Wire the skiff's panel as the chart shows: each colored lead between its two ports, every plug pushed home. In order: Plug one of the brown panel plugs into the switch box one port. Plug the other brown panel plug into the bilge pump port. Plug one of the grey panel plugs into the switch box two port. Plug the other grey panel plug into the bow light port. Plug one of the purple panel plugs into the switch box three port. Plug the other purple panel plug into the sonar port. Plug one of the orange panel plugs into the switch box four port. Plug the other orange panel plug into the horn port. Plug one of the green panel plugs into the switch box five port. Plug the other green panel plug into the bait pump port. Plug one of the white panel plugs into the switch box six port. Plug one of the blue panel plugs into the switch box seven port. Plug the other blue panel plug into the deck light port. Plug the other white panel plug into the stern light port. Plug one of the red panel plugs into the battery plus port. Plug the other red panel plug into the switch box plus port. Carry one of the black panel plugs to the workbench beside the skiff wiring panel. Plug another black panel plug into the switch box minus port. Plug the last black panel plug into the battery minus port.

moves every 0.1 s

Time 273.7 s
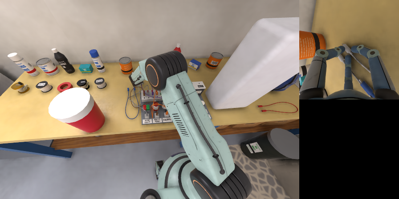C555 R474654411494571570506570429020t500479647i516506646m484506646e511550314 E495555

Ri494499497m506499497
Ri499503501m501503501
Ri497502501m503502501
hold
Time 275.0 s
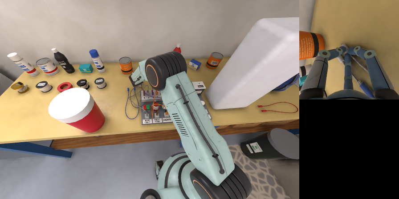C555 R474655411494571570506570429007t500482648i508501643m492501643e511551314 E495555

Rt500511496
hold
hold
R500500499
R500498499
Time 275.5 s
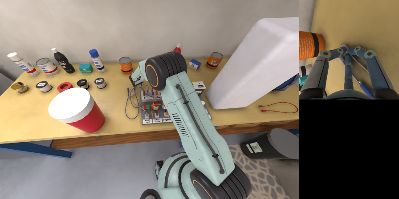C555 R474655411494571570506570429006t500484647i508502644m492502644e511550314 E495555

R500494500
R500489500500500501500
R501479500499502504500t500494501
R502470499497504507500t500491501
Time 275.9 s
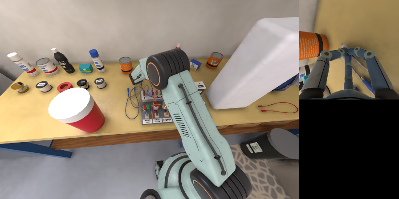C555 R474650411493572569503570428002t500487646i507501643m493501643e513547312 E495555

R504460497494508512500t500489501
R507452496492511517500t500491501
R510450494491512519500t500501500i486498492m514498492
R513452492491512519500t500506500
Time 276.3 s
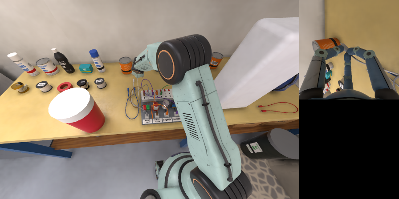C555 R477630409486576563477560423009t500477647i507499643m493499642e520535305 E495555

R516451489489514520500
R522450484487516521500
R528449478485517523500
R534453473483517523500t500504499
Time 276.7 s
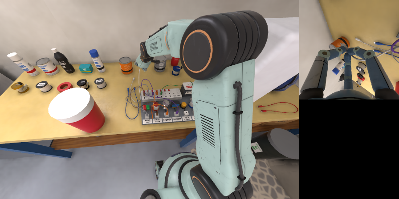C555 R486609402474580555444534424005t500482648i507499643m493499643e532522295 E495555

R539461470482517522500t500506498
R544469468481518521500t500508497
R548480466480518520500t500509496
R549494464479518518500t500508496
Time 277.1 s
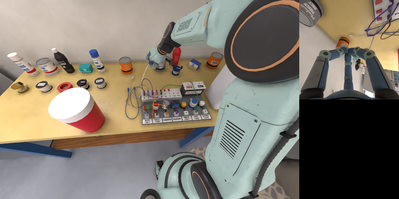C555 R504595388461582542421493439003t500486646i507500643m493500643e544512282 E495555

R548509464478518517500t500506496
R545524467477519516500
R539537472476519515500
R530548478475518514500
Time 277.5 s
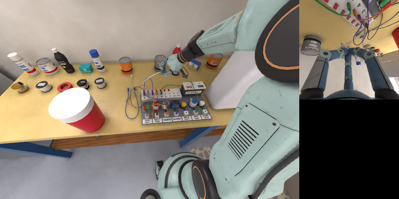C555 R522604374450582528414458470001t500488644i507501643m493501643e551511280 E495555

R523554484476517513500
R515552490479515510500
R509544494482512508500
R505531497487508505500
